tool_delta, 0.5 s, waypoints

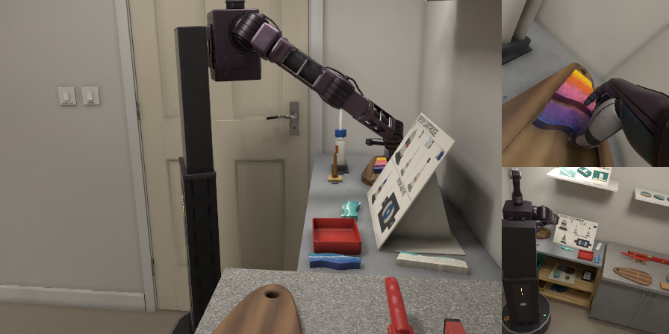R 487 439 1622, 8 97 22, 32 -23 92, 34, tips 12 7 105, 13 71 106, 6 37 62, -8 34 55, -18 33 49. Base. Camera 1330, -1 26 97, 100 3 0

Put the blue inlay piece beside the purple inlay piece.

R503515504500500500501t500500500i500500500m500500500r500500500l501500501 B500500500
